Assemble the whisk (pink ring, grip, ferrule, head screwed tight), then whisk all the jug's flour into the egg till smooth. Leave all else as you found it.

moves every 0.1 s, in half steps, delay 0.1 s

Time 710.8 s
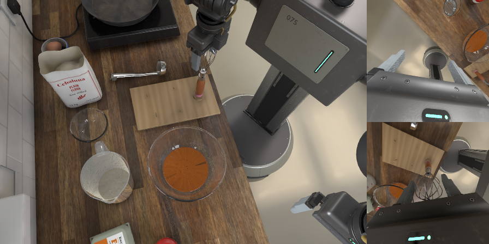C565 R521650366500600500559500581066e508566429 L569631255500600500431500572110e618571294

R500500500500382500500
R500502500500382500500
R500500500500388500460
R501498502500430500460
R501498502500474500460
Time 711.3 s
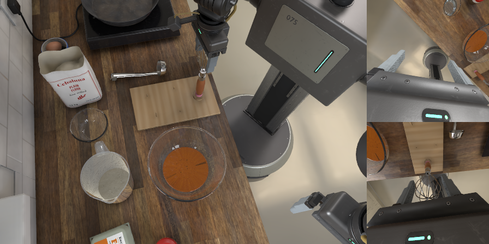C565 R521650366500600500457500590066e508566429 L569631255500600500431500572110e618571294

R500500500500496500460
R500500500500500500490
R500500500500502500490
R500500500500502500490
hold
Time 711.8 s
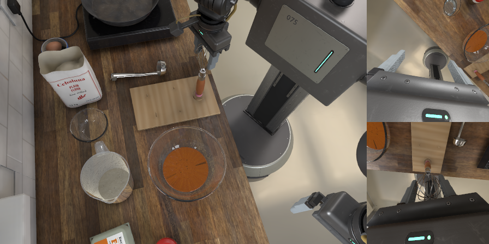C565 R521650366500600500447500585053e508566429 L569631255500600500431500572110e618571294

hold
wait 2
R500500500500548500500
R500500500500596500500e496504500
R500500500500616500500
R500500500498618501500
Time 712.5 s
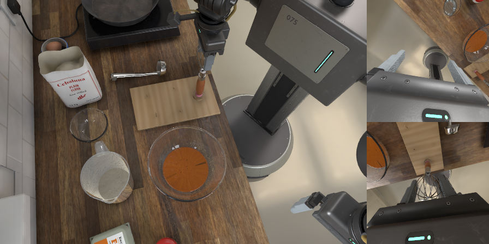C565 R521650366500600500490500599053e507566429 L569631255500600500431500572110e618571294

R500500500498618501500e491506499
R499500498498618501500
R499500498499618503500
R499500498499618503500e493506498
R497500499499618503500
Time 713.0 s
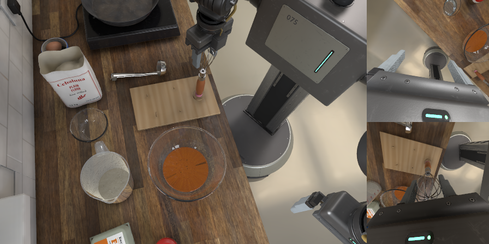C565 R521650366501600500584499555053e504568428 L569631255500600500431500572110e618571294

R498500501501618502500
R498502501501618502500e495504498
R500502500501620502500
R501502502501618502500
R501502502501618502500e494504496
